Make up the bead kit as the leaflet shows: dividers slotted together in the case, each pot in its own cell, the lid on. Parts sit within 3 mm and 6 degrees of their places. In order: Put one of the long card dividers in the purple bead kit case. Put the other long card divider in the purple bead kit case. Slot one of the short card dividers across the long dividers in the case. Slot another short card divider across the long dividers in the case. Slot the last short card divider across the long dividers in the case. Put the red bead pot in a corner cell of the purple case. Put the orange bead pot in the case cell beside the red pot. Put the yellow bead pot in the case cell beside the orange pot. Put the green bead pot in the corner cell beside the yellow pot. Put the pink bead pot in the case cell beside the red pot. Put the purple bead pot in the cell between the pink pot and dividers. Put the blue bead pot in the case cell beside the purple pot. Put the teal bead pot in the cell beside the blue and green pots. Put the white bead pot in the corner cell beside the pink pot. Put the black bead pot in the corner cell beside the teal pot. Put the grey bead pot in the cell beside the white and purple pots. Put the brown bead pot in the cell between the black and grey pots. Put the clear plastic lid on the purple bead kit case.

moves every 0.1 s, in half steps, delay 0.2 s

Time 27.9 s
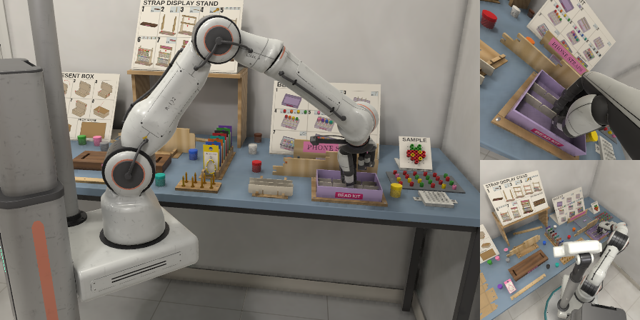C520 R586630551514599509520488597000t521556676i534575678m509576678r486561580l469560572e487518496

hold
hold
Rt501503499i499498499m500498499
Rt500501500i500499500m500499500
Rt500499500i500501500m500501500
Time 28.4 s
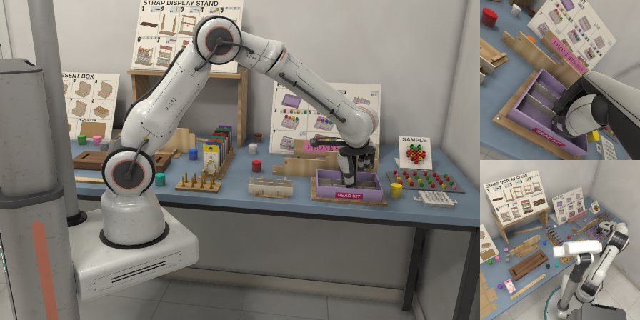C520 R586630551514599509520488597000t521556676i534575678m509576678r486561580l469560572e487518496

Rt500499500i500502500m500502500
Rt500498500i500502500m500503500
Rt500497500i500503500m500503500
Ri500505500m500503500r500499502l500499502
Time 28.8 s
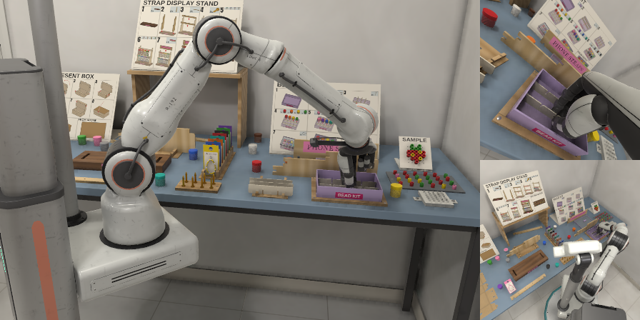C520 R586630551514599509520488597002t521554676i534577678m509579678r486561580l469560572e487518496

Rl501497504
Rr500497508l501497508
Rr500498506l500499505
R498488499l500500503
